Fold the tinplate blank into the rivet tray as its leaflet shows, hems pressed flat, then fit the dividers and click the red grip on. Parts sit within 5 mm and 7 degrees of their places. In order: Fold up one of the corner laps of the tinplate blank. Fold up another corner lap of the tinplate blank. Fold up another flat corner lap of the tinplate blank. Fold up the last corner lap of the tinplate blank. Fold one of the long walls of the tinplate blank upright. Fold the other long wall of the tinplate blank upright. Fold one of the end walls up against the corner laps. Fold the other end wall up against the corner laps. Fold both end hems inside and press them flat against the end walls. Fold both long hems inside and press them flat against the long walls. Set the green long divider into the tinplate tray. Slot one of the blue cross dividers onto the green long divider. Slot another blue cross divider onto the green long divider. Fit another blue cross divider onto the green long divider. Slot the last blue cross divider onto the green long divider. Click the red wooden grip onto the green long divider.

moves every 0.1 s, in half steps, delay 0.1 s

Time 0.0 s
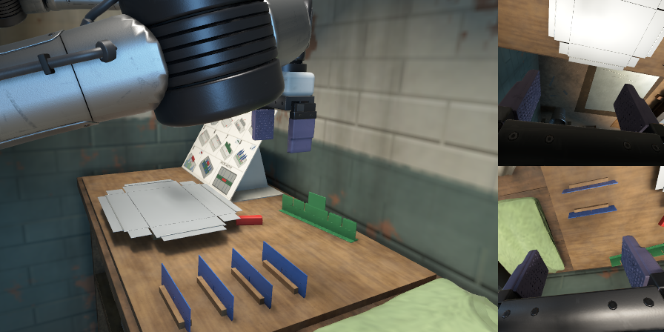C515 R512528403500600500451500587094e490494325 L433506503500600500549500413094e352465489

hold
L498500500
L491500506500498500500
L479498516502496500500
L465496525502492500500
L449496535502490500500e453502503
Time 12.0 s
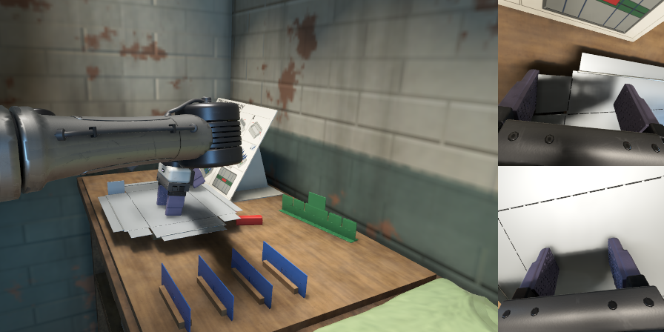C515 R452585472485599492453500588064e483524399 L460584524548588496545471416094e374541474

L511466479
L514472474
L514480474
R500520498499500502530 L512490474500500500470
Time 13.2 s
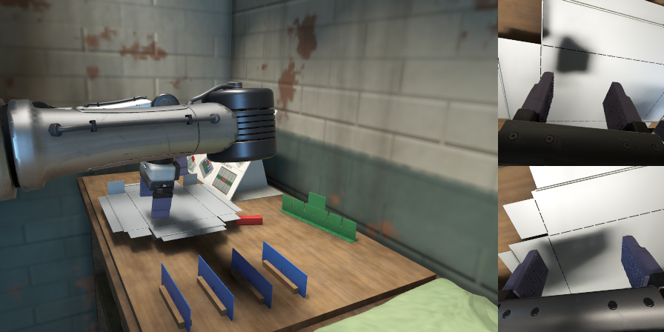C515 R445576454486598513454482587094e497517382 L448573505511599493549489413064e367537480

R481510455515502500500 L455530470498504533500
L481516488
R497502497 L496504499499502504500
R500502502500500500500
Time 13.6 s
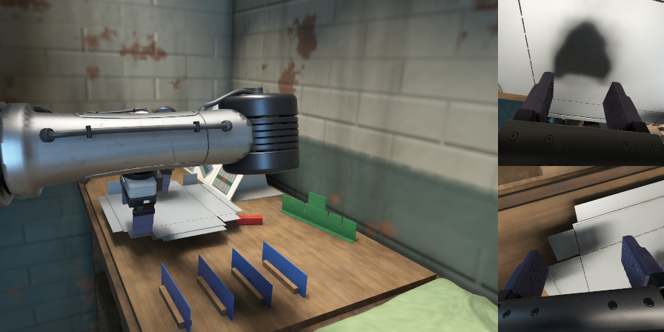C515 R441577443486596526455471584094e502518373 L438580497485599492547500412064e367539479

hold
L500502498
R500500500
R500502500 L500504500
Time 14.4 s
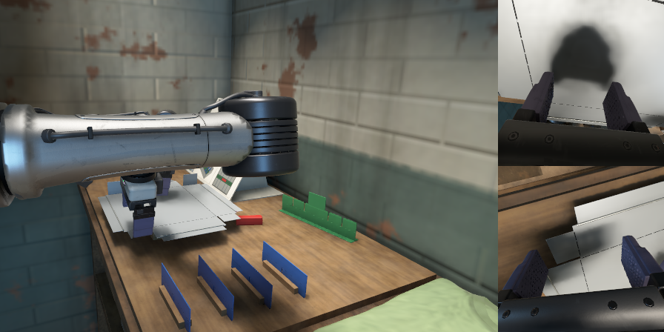C515 R441580443486596526455471584094e502520373 L439582497485598492547500412064e367541479

R493530514 L498524499
R491514515 L498528499
R494490510 L498530499
R495472505
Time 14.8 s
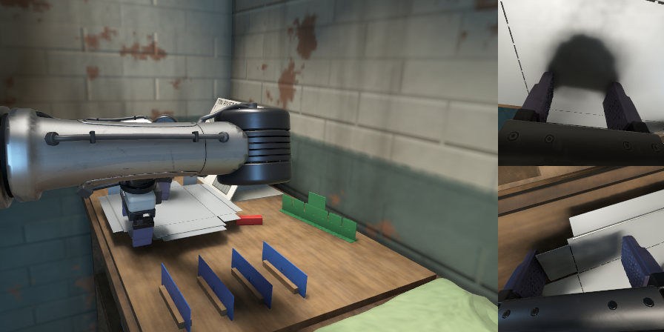C515 R439586447486596526455471584094e500523377 L439585497486599492547500412064e366542479

R496462509e498474507
R493462514e495476512
R489468521e488478519
R485474524
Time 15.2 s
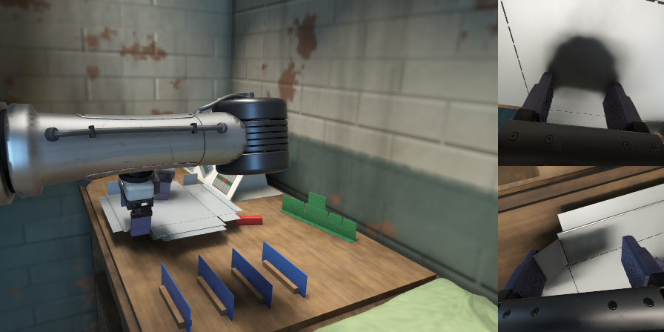C515 R438579449486596526455471584094e499519379 L439585497486599492547500412064e366542479

R485482524
R494490518
R518496508
R552496503
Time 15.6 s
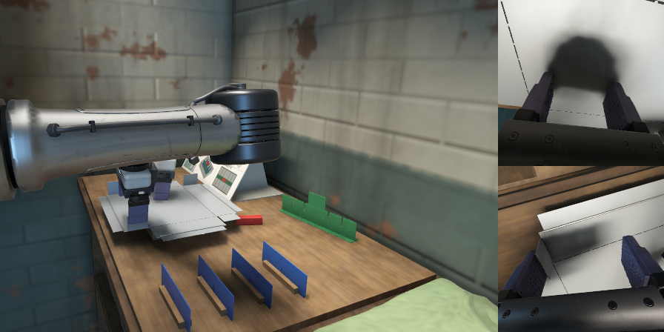C515 R436576453486596526455471584094e497518382 L439585497486599492547500412064e366542479

R592500514
R616504528
R629506538
R632506541
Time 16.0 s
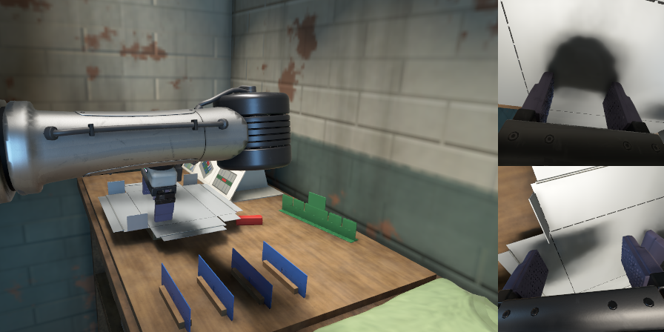C515 R452576457486596526455471584094e500518376 L439585497486599492547500412064e366542479

R632506541
R625510539
R601522534
R568534532
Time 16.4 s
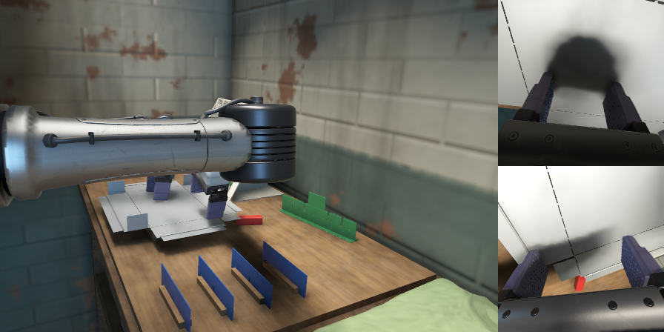C515 R481578466486596526455471584094e501523375 L439585497486599492547500412064e366542479

R528544528
R500538525
R491510515
R494480508
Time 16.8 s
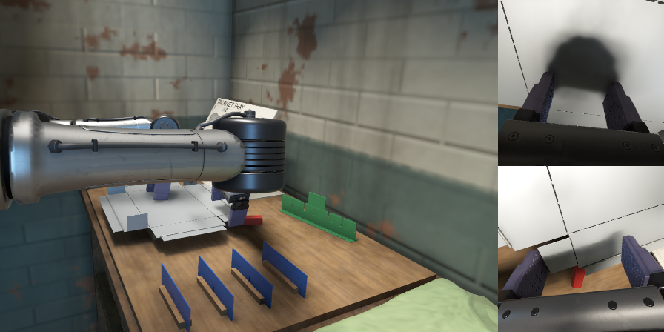C515 R487585472486596526455471584094e498527379 L439585497486599492547500412064e366542479

R496464507
R491462515e493478514
R487468522e488478519
R484476525
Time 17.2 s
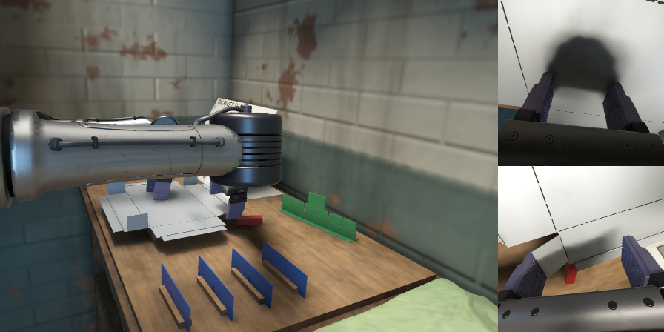C515 R486579474486596526455471584094e497523382 L439585497486599492547500412064e366542479

R485486522
R488488519500502500500
R496478507498508500500
R501464498493518504500
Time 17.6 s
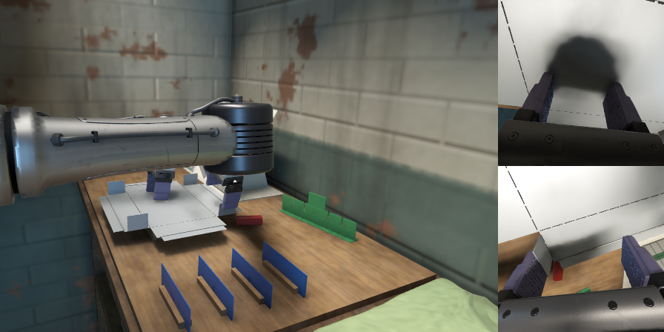C515 R483576479487596526456471585094e494521386 L439585497486599492547500412064e366542479

R509468494483538506500
R509484496477556506500
R506494499473564507500
R508498498471568507500
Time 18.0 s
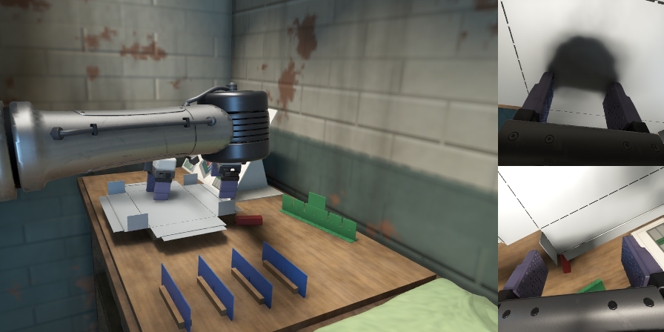C515 R484570478489598517484481597094e492517390 L439585497486599492547500412064e366542479

R506498499471568509500
R506498499473568509500
R506500499473566507500
R506502500471566507500
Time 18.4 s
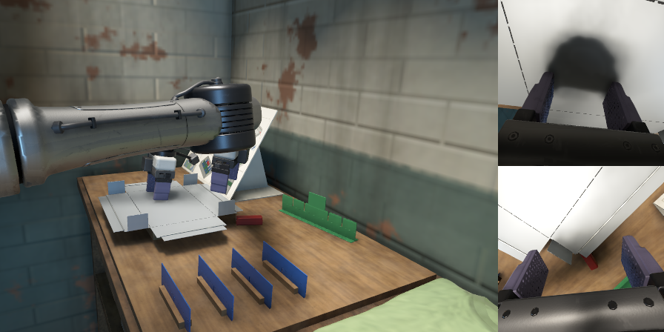C515 R486569479488599503533501595094e486517397 L439585497486599492547500412064e366542479

R502504501471566509500
R502508501473566509500
R502512500473566507500
R502520500475560506500
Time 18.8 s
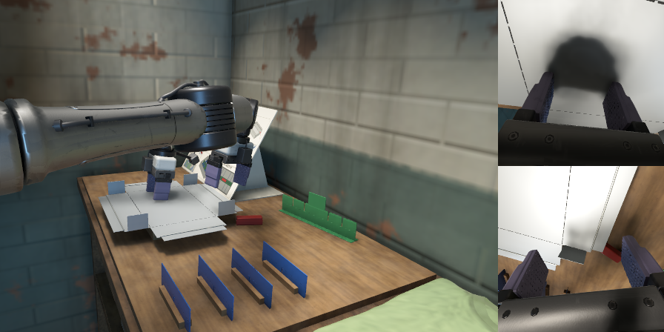C515 R486570479480598491571521567094e477520405 L439585497486599492547500412064e366542479

R502534500483538504500
R502544500492518502500
R500532498
hold
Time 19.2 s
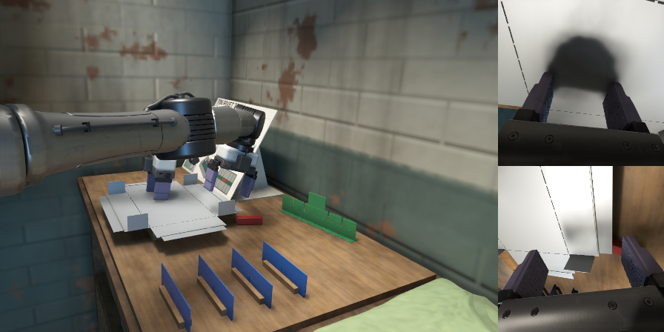C515 R487577480474596487584529545094e471525409 L439585497486599492547500412064e366542479

R501502498
hold
R500506498
R494526493
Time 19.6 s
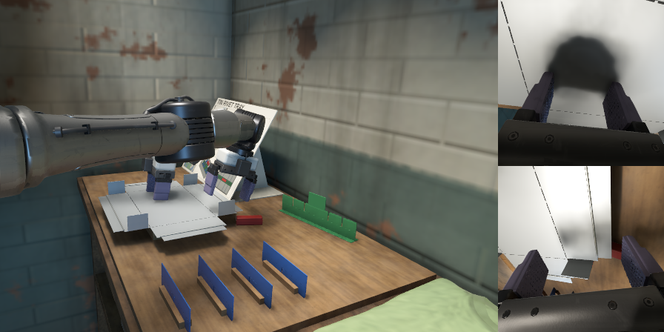C515 R487578480474596487584529545094e472525409 L439585497486599492547500412064e366542479

R487544491498500500500
R482548486
R480536486
R486500487
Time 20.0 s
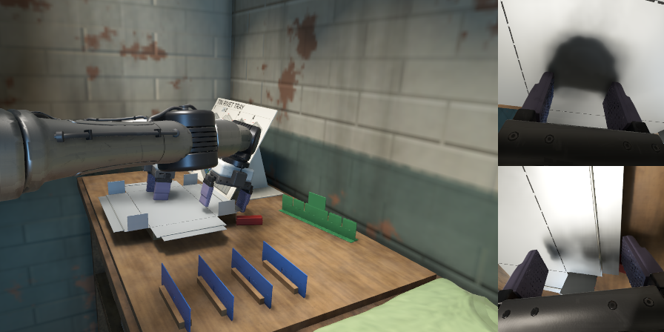C515 R483586478474596486584530545094e475529406 L439585497486599492547500412064e366542479

R492466492
R490446492
R483444490
R478444487500500500500e526456479
